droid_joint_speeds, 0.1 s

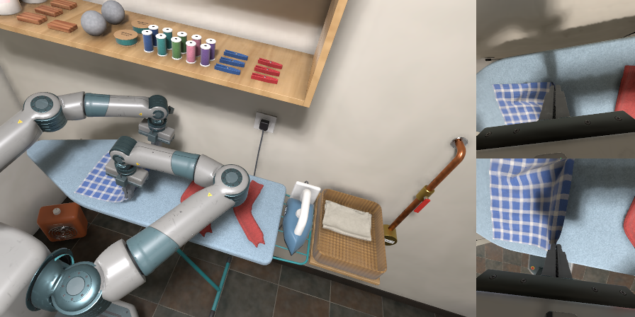R joints 101 38 -90 131 -82 81 -86, 453 -106 942, 4 14 -99, -1 -99 -14, 2. L joints 105 -9 -106 56 -71 90 -119, 669 -108 943, 0 12 -99, -1 -99 -12, 2. Torso joints 611. Base. Camera -83 -561 1844, 69 10 -72, 26 -96 11

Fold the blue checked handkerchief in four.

[-0.01, 0.00, -0.01, -0.01, -0.01, 0.00, -0.01, 1.00, 0.00, -0.06, -0.02, -0.06, 0.00, 0.05, -0.01, 1.00, -0.001, 0.000, 0.000, 0.00]
